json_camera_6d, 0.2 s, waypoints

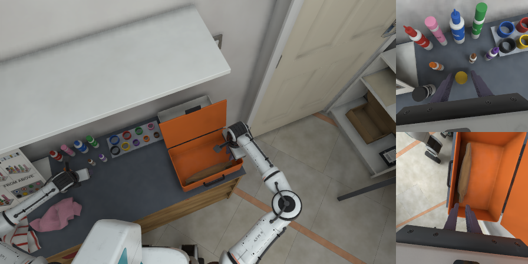R 147 104 1182, 1 41 91, -39 -84 38, 21. L -554 204 1267, -12 5 99, 95 -29 13, 56. Base. Camera 1281, -1 -40 -91
{"right": {"position": [0.147, 0.104, 1.182], "rotation": [-0.921, 0.358, -0.152, -0.389, -0.839, 0.379], "gripper": 0.021}, "left": {"position": [-0.554, 0.204, 1.267], "rotation": [-0.293, -0.956, 0.013, 0.949, -0.289, 0.125], "gripper": 0.056}, "base": [0.000, 0.000, 0.000]}

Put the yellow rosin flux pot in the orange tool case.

{"right": {"position": [0.147, 0.104, 1.182], "rotation": [-0.921, 0.358, -0.152, -0.389, -0.839, 0.380], "gripper": 0.021}, "left": {"position": [-0.555, 0.206, 1.269], "rotation": [-0.294, -0.956, 0.012, 0.949, -0.290, 0.126], "gripper": 0.056}, "base": [0.000, 0.000, 0.000]}
